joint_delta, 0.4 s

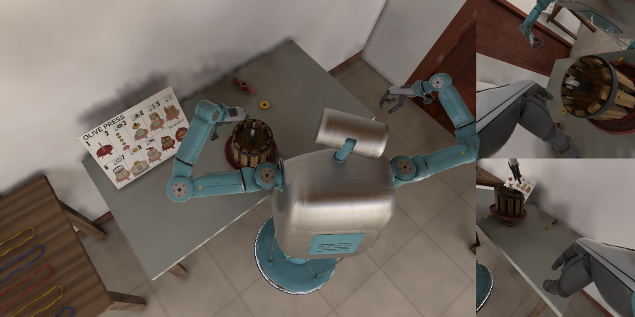R joints 113 81 -82 104 127 -77 -20, 461 -321 946, -26 23 -94, 64 77 1, 14, tips 15 26 124, 15 67 125, 6 44 74. L joints 129 101 -76 129 123 -78 -47, 387 343 998, 35 7 -94, -25 97 -2, 71, tips 15 12 123, 15 -105 124, 7 -43 75. Torso joints 146. Base. Camera -318 368 2107, 43 -3 -90, -4 -100 1

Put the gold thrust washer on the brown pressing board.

R500497499497500499500501t500501500i500500500m500500500 L499499499499499501500501t500500500i500501500m500500500 B475576388
